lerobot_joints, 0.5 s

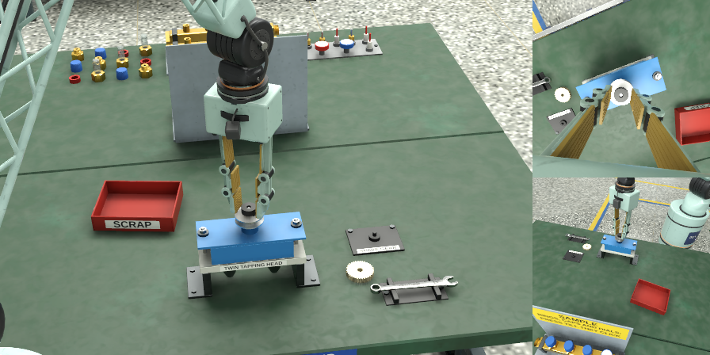R joints 84 29 121 0 31 162, 98 -627 191, 0 0 -100, 91 41 0, 40. Torso joints 156. Base. Camera -879 233 1137, 60 -56 -57, -69 -72 -3
{"j1.pos": 83.8, "j2.pos": 28.8, "j3.pos": 120.6, "j4.pos": 0.1, "j5.pos": 30.6, "j6.pos": 161.6, "grip.pos": 23, "t1.pos": 156.0, "forward.pos": 0.0, "left.pos": 0.0, "turn_left.pos": 0.0}

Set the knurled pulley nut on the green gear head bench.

{"j1.pos": 83.8, "j2.pos": 28.8, "j3.pos": 120.6, "j4.pos": 0.1, "j5.pos": 30.6, "j6.pos": 161.9, "grip.pos": 0, "t1.pos": 156.0, "forward.pos": -0.1, "left.pos": -0.1, "turn_left.pos": 0.0}
